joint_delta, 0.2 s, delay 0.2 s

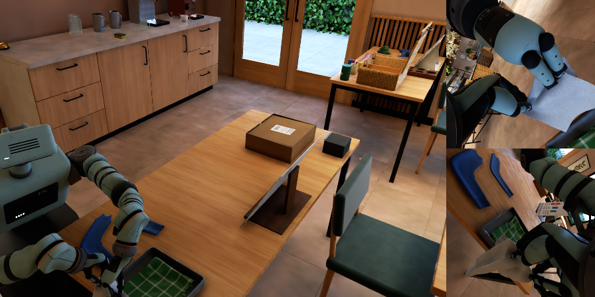R joints 109 43 -50 69 131 -95 -22, 666 -25 149, 20 2 -98, -13 99 0, 0, tips 13 31 104, 17 44 103, 3 42 107. L joints 113 22 -30 41 102 -98 -18, 739 -20 149, 20 3 -98, -16 99 -1, 0, tips 15 -30 105, 18 -41 105, 4 -40 105. Torso joints 54. Base. Camera 1350 -315 968, -57 65 -50, 75 67 2

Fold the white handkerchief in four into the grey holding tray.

R461528508548485518492501t505535480i500483491m502483490 L473488490534475529510500t503463479i497523486m501511493 B500500500
